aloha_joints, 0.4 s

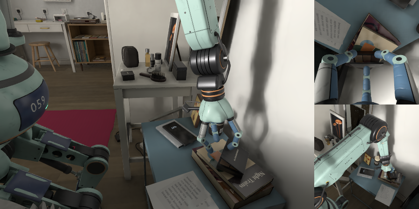R joints 2 56 91 -50 13 25, 537 -63 564, 21 -18 -96, 92 37 13, 48, tips 0 -35 146, 26 15 146, -26 15 146. Torso joints 158. Camera 308 -437 917, 9 87 -48, 99 -10 1
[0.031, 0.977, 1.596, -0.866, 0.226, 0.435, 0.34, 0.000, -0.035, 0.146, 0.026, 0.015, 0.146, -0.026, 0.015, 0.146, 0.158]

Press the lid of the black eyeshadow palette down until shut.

[0.032, 1.027, 1.568, -0.748, 0.210, 0.323, 0.38, 0.000, -0.035, 0.147, 0.031, 0.017, 0.147, -0.031, 0.017, 0.147, 0.158]
